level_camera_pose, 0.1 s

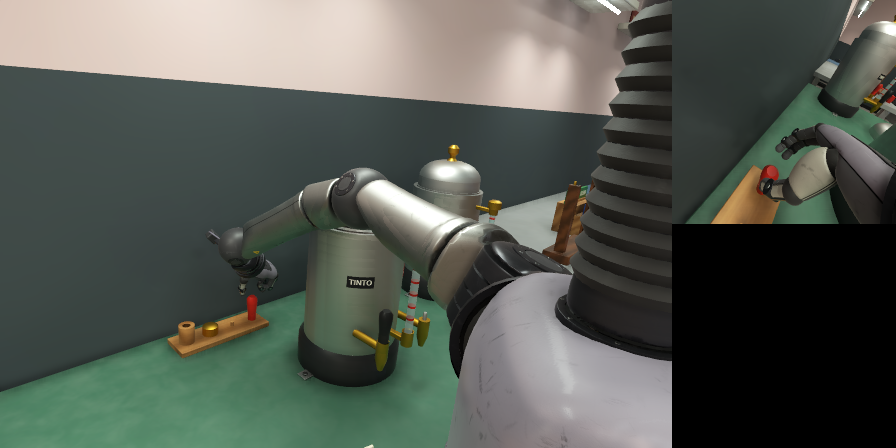R -157 434 885, -32 89 33, 72 0 70, 36, tips 13 15 104, 20 64 105, 5 64 105, -8 34 56. Base. Camera 525, 2 29 96, 100 -7 0
R461609471468589533572500570036t500500500i500500500m500500500r500500500 B500500500

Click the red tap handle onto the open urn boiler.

R461613471468589532572501570036t501500501r500500499
